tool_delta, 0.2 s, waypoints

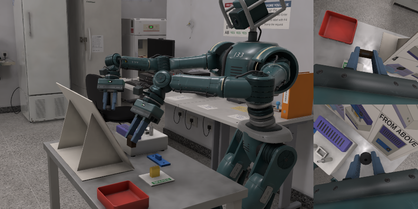R -200 345 1477, -6 90 -43, -99 0 12, 26. L -75 351 1080, -48 82 -31, -56 -1 83, 29. Base. Camera 503, 0 22 98, 100 -1 0

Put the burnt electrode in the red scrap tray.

R500500499500500500492 L513463536501502498471
